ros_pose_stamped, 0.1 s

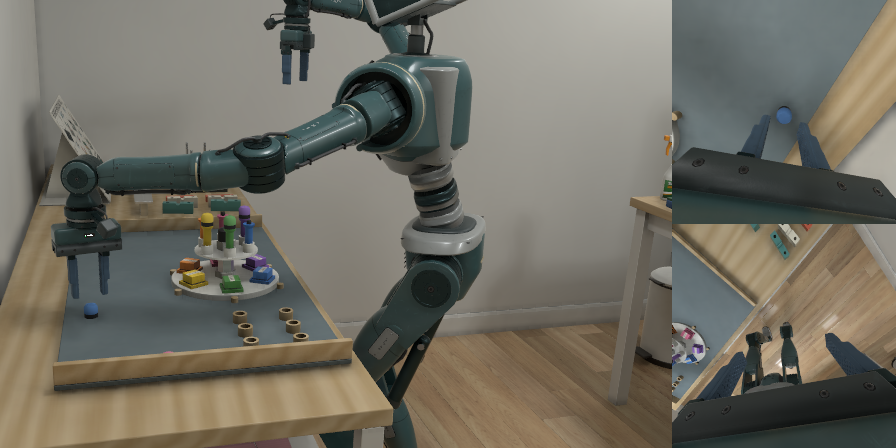R 378 -174 389, 0 0 -100, 0 -100 0, 110. L 462 612 64, 0 0 -100, 68 73 0, 39. Base. Camera -329 1688 557, 29 -92 -27, -95 -31 4
right_pose: {position: {x: 0.3783, y: -0.1737, z: 0.3891}, orientation: {x: -1.000, y: 0.000, z: 0.000, w: 0.000}}
right_gripper: {position: 0.1100}
left_pose: {position: {x: 0.4617, y: 0.6117, z: 0.0640}, orientation: {x: -0.367, y: -0.930, z: 0.002, w: 0.001}}
left_gripper: {position: 0.0387}
base: {forward: 0.0000, left: 0.0000, turn_left: 0.000}

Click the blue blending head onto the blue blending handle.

right_pose: {position: {x: 0.3783, y: -0.1737, z: 0.3890}, orientation: {x: -1.000, y: 0.000, z: 0.000, w: 0.000}}
left_pose: {position: {x: 0.4617, y: 0.6117, z: 0.0600}, orientation: {x: -0.367, y: -0.930, z: 0.001, w: 0.001}}
base: {forward: -0.0001, left: 0.0001, turn_left: 0.000}
